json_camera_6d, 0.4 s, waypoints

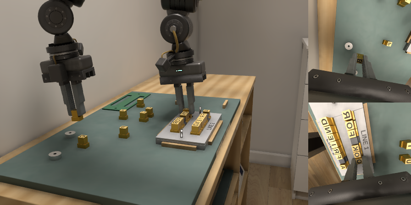R 85 17 827, 14 96 23, -92 4 39, 15. L -180 17 732, 15 96 26, 92 -4 -39, 15. Base. Camera 307, -3 -96 -28
{"right": {"position": [0.085, 0.017, 0.827], "rotation": [-0.363, 0.264, -0.894, -0.921, 0.041, 0.387], "gripper": 0.015}, "left": {"position": [-0.180, 0.017, 0.732], "rotation": [0.362, -0.293, 0.885, 0.921, -0.036, -0.389], "gripper": 0.015}, "base": [0.000, 0.000, 0.000]}

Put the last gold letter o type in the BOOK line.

{"right": {"position": [0.085, 0.021, 0.827], "rotation": [-0.363, 0.265, -0.893, -0.929, -0.032, 0.368], "gripper": 0.000}, "left": {"position": [-0.180, 0.017, 0.732], "rotation": [0.362, -0.294, 0.885, 0.921, -0.036, -0.389], "gripper": 0.000}, "base": [0.000, 0.000, 0.000]}
